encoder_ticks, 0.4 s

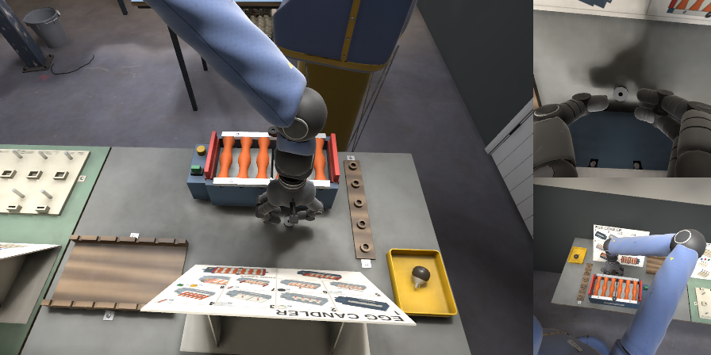R joints 111 10 -128 108 -51 10 -103, 676 38 869, 0 0 -100, 30 -95 0, 40, tips 0 -32 159, 15 31 160, -15 31 160. Torso joints 697. Base. Camera 1013 112 1570, -52 -20 -83, -34 94 -2
3314,2157,588,3280,1463,2160,879,40,0,-32,159,15,31,160,-15,31,160,697,0,0,2048

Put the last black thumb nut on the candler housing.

3303,2154,584,3276,1466,2149,879,40,0,-32,158,15,32,160,-15,31,160,697,0,0,2048
